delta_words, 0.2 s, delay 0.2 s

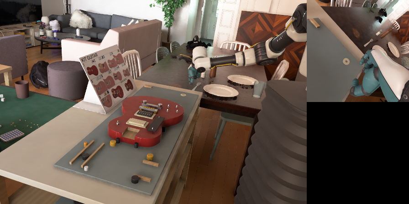R 257 492 1452, 0 100 0, 5 0 100, 28, tips 16 17 107, 16 77 107, 6 43 74, -10 40 66, -21 39 59. Base. Camera 604, 3 40 92, 100 -9 0

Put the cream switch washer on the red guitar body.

R left 7 down 3 away 1 tipaway 0 close 1t500500500i500500500m500500500r500500499l500500500 B570479453
